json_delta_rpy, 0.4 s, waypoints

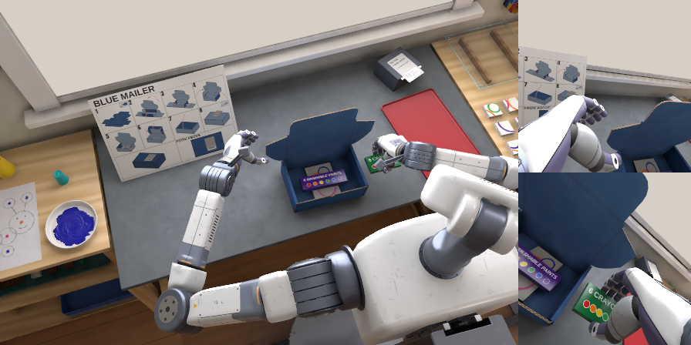R 461 -153 128, 0 0 -100, 100 5 0, 50, tips 16 12 124, 21 77 125, 4 77 125, -12 77 121, -27 73 109. L 535 218 228, 12 -76 -64, -99 -16 0, 67, tips 15 -6 124, 21 -88 125, 4 -88 125, -12 -88 121, -27 -90 109. Base. Camera -97 369 1349, 44 -11 -89, -24 -97 0

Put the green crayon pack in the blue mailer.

{"right": {"position": {"x": 10.1, "y": 104.2, "z": -1.1}, "rotation": {"roll": 0.0, "pitch": -0.1, "yaw": -1.6}, "grip": 0.37, "thumb": {"thumb_x": -1.0, "thumb_y": 20.0, "thumb_z": -3.0}, "index": {"index_x": -0.8, "index_y": -12.5, "index_z": -1.8}, "middle": {"middle_x": 0.2, "middle_y": -4.3, "middle_z": -0.8}, "ring": {"ring_x": -0.4, "ring_y": -3.2, "ring_z": 0.2}, "little": {"little_x": 0.0, "little_y": -0.2, "little_z": 0.0}}, "left": {"position": {"x": 0.0, "y": 0.3, "z": 0.0}, "rotation": {"roll": -0.1, "pitch": 0.0, "yaw": 0.0}, "thumb": {"thumb_x": 0.1, "thumb_y": -0.1, "thumb_z": 0.0}, "index": {"index_x": -0.2, "index_y": -0.6, "index_z": 0.0}, "middle": {"middle_x": 0.1, "middle_y": -0.1, "middle_z": 0.5}, "ring": {"ring_x": 0.1, "ring_y": 0.3, "ring_z": 0.0}, "little": {"little_x": 0.0, "little_y": 0.0, "little_z": 0.1}}}
